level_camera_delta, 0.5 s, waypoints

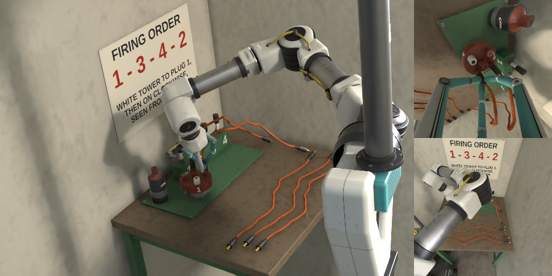R -138 1003 1674, 8 83 55, -10 -54 83, 10, tips 0 -11 197, 9 5 198, -12 3 199. Base. Camera 1125, -6 48 87, 99 13 0

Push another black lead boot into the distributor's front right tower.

R500501503500500500520t500489501i510507501m491508500 B500500500
